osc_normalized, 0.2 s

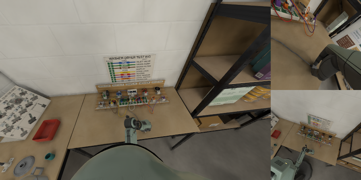R 380 -192 839, -14 -2 -99, 17 -99 0, 2, tips 20 40 147, 22 71 149, 8 52 80, -13 49 72. Base. Head -17 46. Camera 107 -24 1667, 67 -20 -72, -29 -96 0

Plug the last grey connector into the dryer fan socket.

[0.000, 0.000, 0.000, 0.000, 0.000, 0.000, 1.00, 0.000, 0.000, 0.000, 0.001, -0.008, -0.002, 0.000, 0.000, -0.008, 0.000, 0.004, -0.012, 0.000, 0.000, 0.000, 0.000, 0.000]
